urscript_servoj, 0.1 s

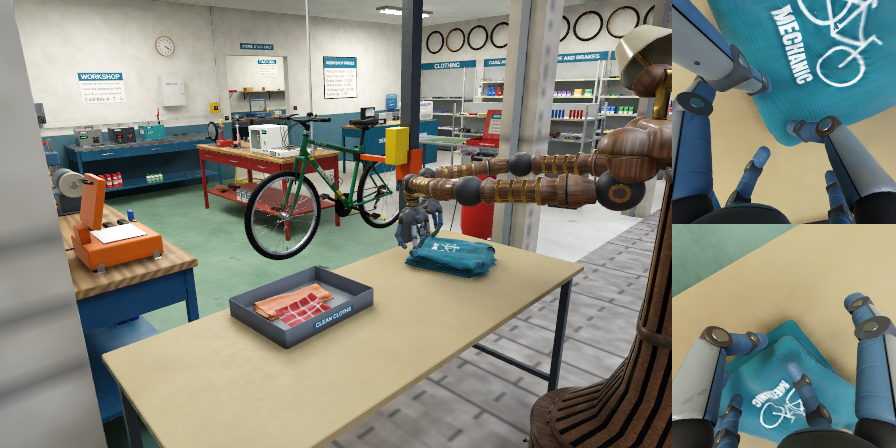R joints 12 86 -99 40 96 -85 -162, 887 -147 90, -9 -1 -100, -98 -17 9, 42, tips 0 -45 179, 115 0 177, 0 17 179, -115 0 177. L joints 8 83 -92 45 90 -87 67, 861 46 93, -8 -1 -100, -86 -51 8, 44, tips 0 19 179, 115 0 177, 0 -44 179, -115 0 177. Torso joints 302. Base. Camera -74 1764 789, 60 -74 -29, -78 -62 -3
servoj([0.2180, 1.4960, -1.7296, 0.7039, 1.6707, -1.4885, -2.8344]) # right
rq_move(201) # right
set_thumb([0.000, -0.045, 0.179]) # right
set_index([0.115, 0.000, 0.177]) # right
set_middle([0.000, 0.017, 0.179]) # right
set_ring([-0.115, 0.000, 0.177]) # right
servoj([0.1453, 1.4548, -1.6046, 0.7896, 1.5678, -1.5207, 1.1756]) # left
rq_move(197) # left
set_thumb([0.000, 0.019, 0.179]) # left
set_index([0.115, 0.000, 0.177]) # left
set_middle([0.000, -0.044, 0.179]) # left
set_ring([-0.115, 0.000, 0.177]) # left
set_torso([0.302])
set_base([0.000, 0.000, 0.0000])

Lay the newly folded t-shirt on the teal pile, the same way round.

servoj([0.2194, 1.5088, -1.7184, 0.7058, 1.6710, -1.5054, -2.8338]) # right
rq_move(200) # right
set_ring([-0.116, 0.000, 0.177]) # right
servoj([0.1435, 1.4665, -1.5939, 0.7849, 1.5698, -1.5382, 1.1724]) # left
set_thumb([0.000, 0.020, 0.179]) # left
set_index([0.116, 0.000, 0.177]) # left
